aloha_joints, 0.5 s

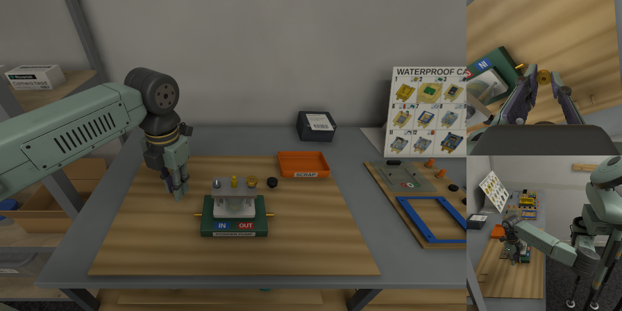R joints -83 110 76 116 66 93 -10, 609 140 957, 0 0 -100, 45 89 0, 22. Torso joints 616. Base. Head 0 39. Camera 242 0 1357, 78 0 -63, 0 -100 0
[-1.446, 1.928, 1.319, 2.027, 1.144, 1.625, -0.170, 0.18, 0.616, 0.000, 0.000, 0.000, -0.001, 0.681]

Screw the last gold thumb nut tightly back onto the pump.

[-1.377, 1.994, 1.168, 1.993, 1.020, 1.733, -1.346, 0.10, 0.616, 0.000, 0.000, 0.000, -0.001, 0.681]
